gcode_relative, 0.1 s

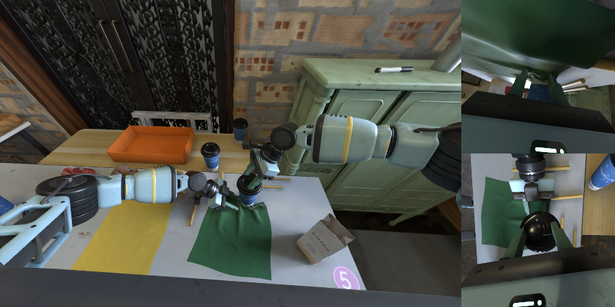R 493 -46 168, -9 42 -90, 98 21 0, 52. L 472 3 24, 0 -71 -71, 100 -1 0, 42. Base. Head 3 45. Camera 162 5 628, 71 4 -71, 5 -100 0

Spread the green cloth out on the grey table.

G4 P0
